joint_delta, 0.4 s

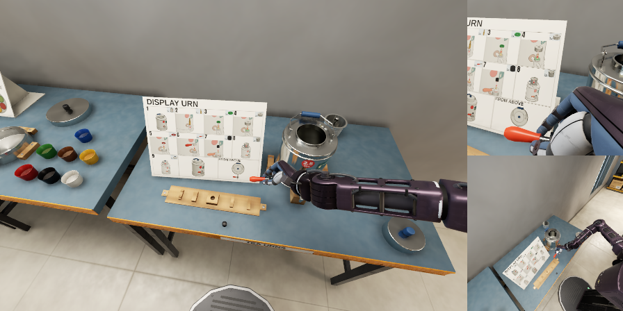R joints 77 48 -114 116 7 -33 131, 466 -34 155, 0 63 -78, 100 1 0, 2, tips 13 28 104, 13 48 106, 6 38 52, -8 35 47, -18 34 43. Torso joints 760. Base. Camera 126 9 675, 62 10 -78, 15 -99 0

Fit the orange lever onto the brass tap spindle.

R562600429423526680445498t502510497i502491496m500500500r500500500l500500500 B500500500
